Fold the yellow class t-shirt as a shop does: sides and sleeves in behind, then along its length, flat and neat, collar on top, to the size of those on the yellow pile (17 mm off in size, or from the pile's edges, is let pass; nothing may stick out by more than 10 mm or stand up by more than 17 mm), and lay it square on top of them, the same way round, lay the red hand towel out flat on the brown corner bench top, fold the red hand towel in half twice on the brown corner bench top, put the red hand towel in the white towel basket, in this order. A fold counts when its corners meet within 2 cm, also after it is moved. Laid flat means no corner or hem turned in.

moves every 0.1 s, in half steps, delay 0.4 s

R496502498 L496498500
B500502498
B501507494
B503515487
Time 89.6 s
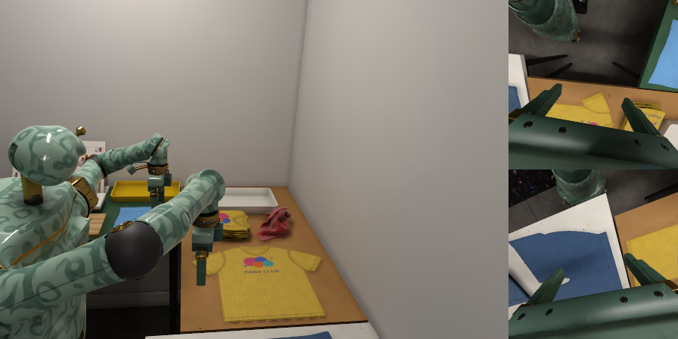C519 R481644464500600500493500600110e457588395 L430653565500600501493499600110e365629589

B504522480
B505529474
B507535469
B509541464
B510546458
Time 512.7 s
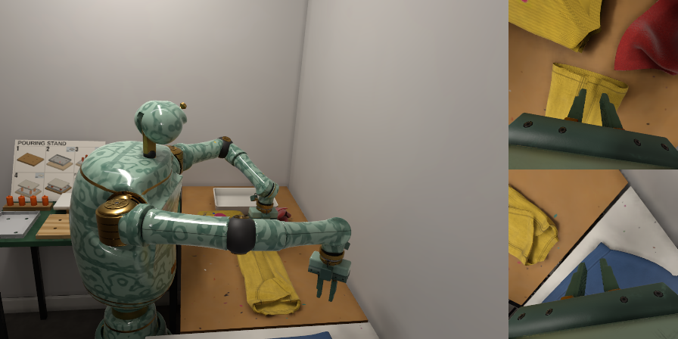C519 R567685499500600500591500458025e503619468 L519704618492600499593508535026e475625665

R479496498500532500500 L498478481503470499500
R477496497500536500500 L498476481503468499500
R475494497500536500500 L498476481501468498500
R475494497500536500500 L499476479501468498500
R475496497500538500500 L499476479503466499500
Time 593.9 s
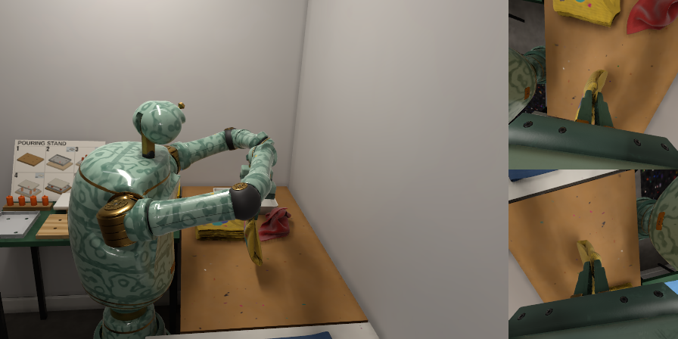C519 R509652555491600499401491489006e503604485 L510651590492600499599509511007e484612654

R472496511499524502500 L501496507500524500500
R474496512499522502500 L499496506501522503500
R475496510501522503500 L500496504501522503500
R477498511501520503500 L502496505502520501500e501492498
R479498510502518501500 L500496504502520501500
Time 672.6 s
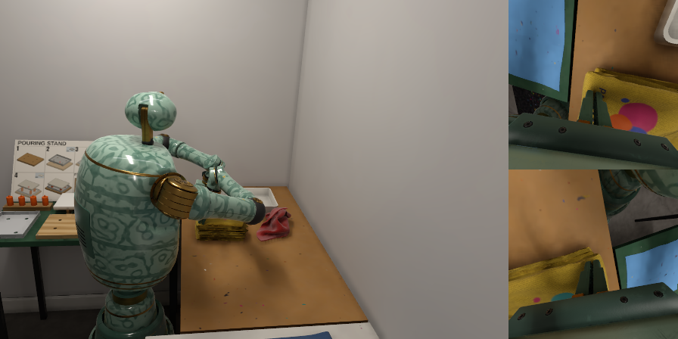C519 R458698627471596494406471485003e511651568 L453698658476597495596525515004e404635693

hold
R501494498 L500496500
R503486499 L500486500
R502474501 L500474500
R502464501 L501464503
R503462499 L503460504
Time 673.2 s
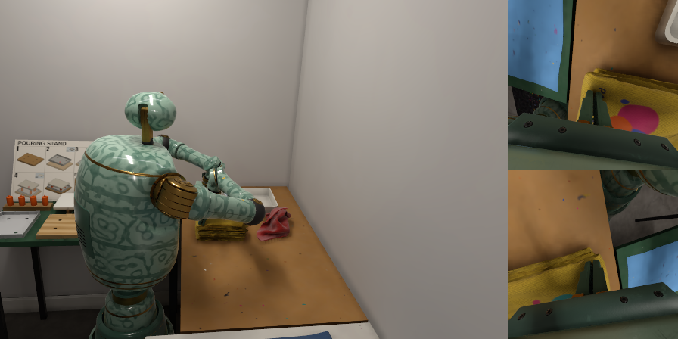C519 R458699627471596494406471485003e510652568 L453699658476597495596524515004e404636693

R504464500 L505462503
R511468501 L509468504
R515472501501500498500 L514472507501500498500
R523472503500500496500 L522474509
R530472503501500494500 L529474510502500496500
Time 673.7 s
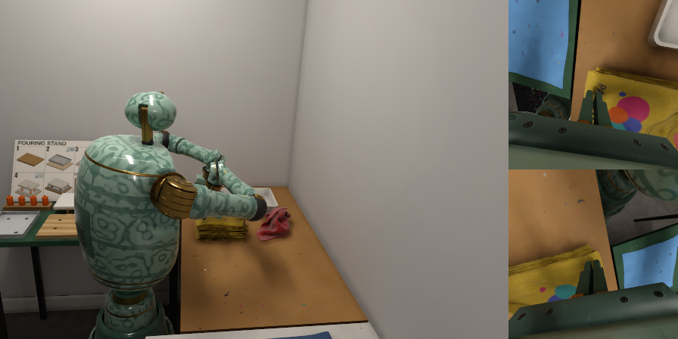C519 R459691627471596494406471485003e512648568 L454691658476597495596524515004e404631694

R538474505501500494500 L534472512500500496500
R542474505502500492500 L539474515501500494500
R544474506502500492500 L543476517501500494500
R544476506502500492500 L545476518501500494500
R544478506502500492500 L543478517501500494500
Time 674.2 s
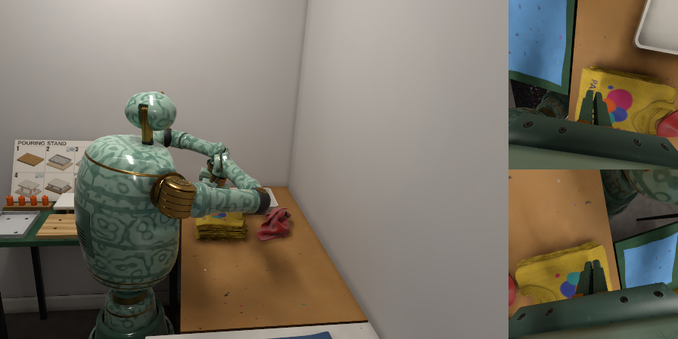C519 R467683628475597495404475485003e515640568 L461682661479598496596522515004e408625693

R542480505502500492500 L539482515503500495500
R536484504502500492500 L534484512503500495500
R530486503501500494500 L530486511
R521490502500500496500 L521490508500500496500
R514494503500500496500 L513494504
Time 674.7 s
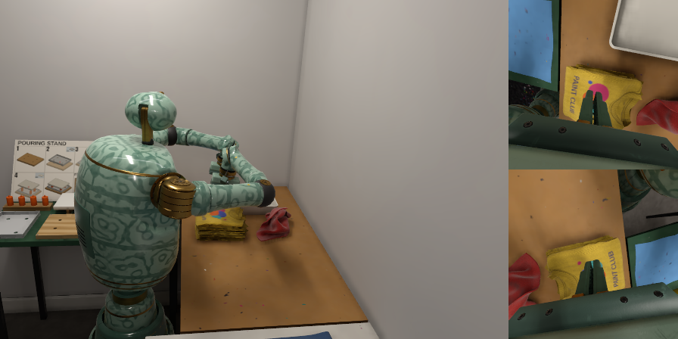C519 R477677630482598497403481484003e517633567 L471677666483599496597517516004e413623691

R506496501
hold
hold
hold
R501502503 L501502498
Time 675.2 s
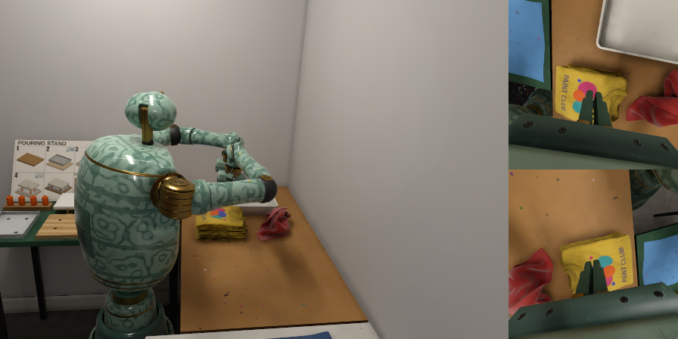C519 R484675631486599497402486484003e518628566 L478674668486599497598514516004e417622689

R503506504 L504506497
R505512507 L506510496
R508516511 L510516494
R510520512 L512522493
R512524512 L514526494
R513528515 L516526495
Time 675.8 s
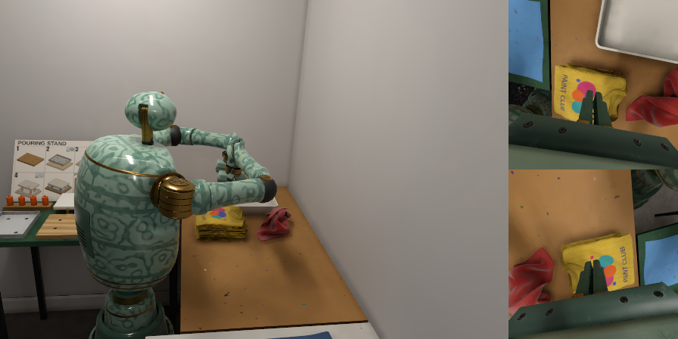C519 R485676632487599497402486484003e518629566 L479675668486599497598514516004e418623689

R514530516 L517528493
R515530514 L515530492
R514530512 L514532494
R513530509 L513530495
R513528506 L513528497
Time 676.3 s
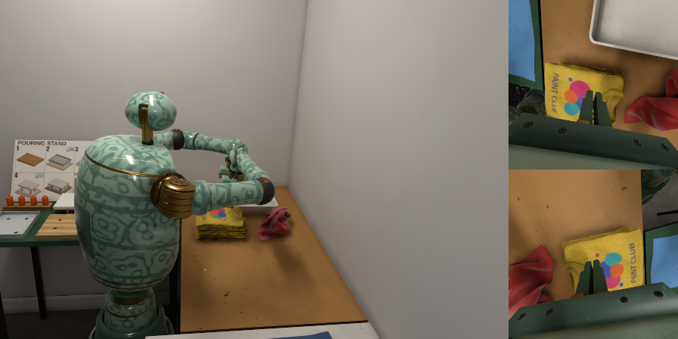C519 R488683636486599497402486484003e516632568 L483682667486599497598514515004e422627687

R510528503 L512528499
R508530502 L509528500
R508526502 L508528502
R508522502 L508524502
R509518500 L509518500500498500500
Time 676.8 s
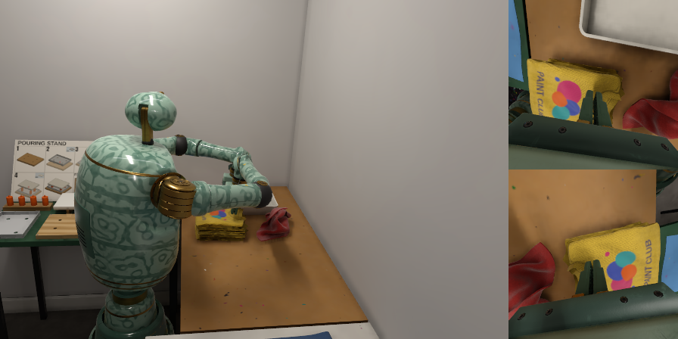C519 R492691638486599497402486484003e515635569 L486690666486599497598514515004e424632684

R511512501 L509510500
R511508501 L509508500
R508506502 L509506500
R511504501 L511506501
R511504501 L511504501
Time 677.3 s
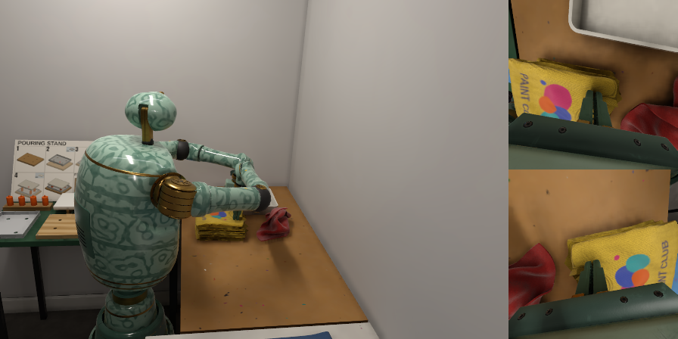C519 R494697639486599497402486484003e514639569 L489697667486599497598514516004e427636682

R511502501 L511502501
R511500501 L511502501
R513500502 L513502502
R513502502 L511502501
R510500503 L509500500
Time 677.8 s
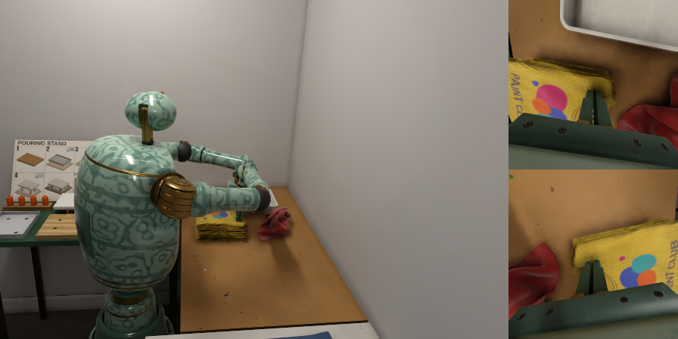C519 R497699639486599497402486484003e514639569 L492698667486599497598514516004e429637680

R508500502 L507502499
R504502500 L504502500
R503504499 L502504501
R500504500 L502504501
R500504500 L502506501
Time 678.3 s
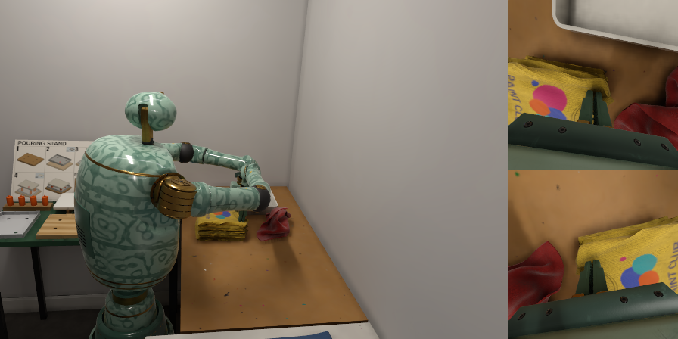C519 R500699640486599497402486484003e514639569 L495698668486599498598514516004e432638678

hold
L500504500
hold
hold
hold
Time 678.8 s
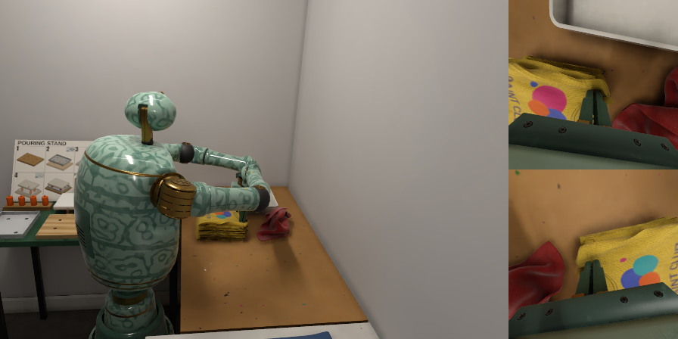C519 R500700640487599497402486484003e514639570 L495699668486599498598514516004e432638677

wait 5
R502494501 L500496500
R502486501 L502488501
R503474499 L502476501
R503464499 L503466499
R500462500 L503462499
R498464499 L500462500
R495466497 L496466500
R492468494 L490468502
